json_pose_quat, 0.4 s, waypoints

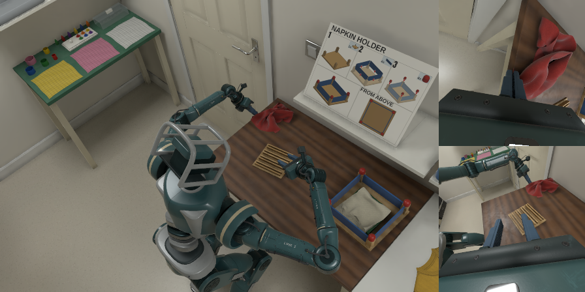R 401 -124 999, 17 86 -47, 98 -19 1, 40. L 643 309 774, 38 -44 -82, 0 -88 47, 2. Base. Camera -320 -785 2369, 34 53 -78, 73 -67 -14
{"right": {"position": [0.401, -0.124, 0.999], "rotation": [0.323, -0.662, -0.547, -0.398], "gripper": 0.040}, "left": {"position": [0.643, 0.309, 0.774], "rotation": [0.239, 0.952, 0.047, 0.186], "gripper": 0.002}, "base": [0.000, 0.000, 0.000]}

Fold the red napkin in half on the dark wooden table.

{"left": {"position": [0.638, 0.303, 0.791], "rotation": [0.215, 0.959, 0.061, 0.177], "gripper": 0.005}}
